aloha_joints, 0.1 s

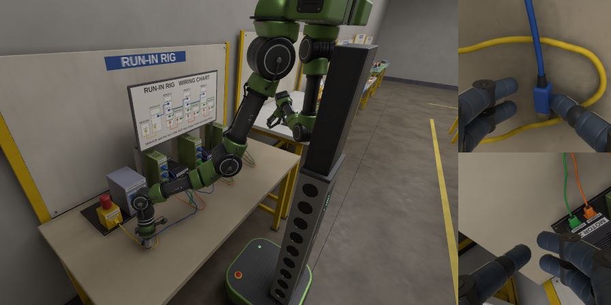R joints 42 -16 125 -20 -86 -100, 345 -447 244, 41 8 -91, 41 88 26, 6, tips 0 -12 146, 12 11 146, -12 11 147. L joints 49 13 59 -18 -73 -65, 393 559 25, 40 -7 -92, -84 38 -39, 28, tips 0 23 145, 12 -23 147, -12 -23 147. Torso joints 817. Base. Camera -255 886 843, 50 -71 -50, -80 -60 5
[0.860, 0.224, 1.024, -0.321, -1.270, -1.139, 0.22, 0.000, 0.023, 0.145, 0.012, -0.023, 0.147, -0.012, -0.023, 0.147, 0.737, -0.274, 2.180, -0.342, -1.495, -1.752, 0.04, 0.000, -0.012, 0.146, 0.012, 0.011, 0.146, -0.012, 0.011, 0.147, 0.817, 0.000, 0.000, 0.000]

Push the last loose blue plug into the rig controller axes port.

[0.820, 0.239, 0.996, -0.390, -1.311, -1.060, 0.27, 0.000, 0.029, 0.146, 0.012, -0.023, 0.147, -0.012, -0.022, 0.147, 0.737, -0.275, 2.181, -0.343, -1.496, -1.752, 0.05, 0.000, -0.012, 0.146, 0.012, 0.011, 0.147, -0.012, 0.011, 0.146, 0.817, 0.000, 0.000, 0.000]
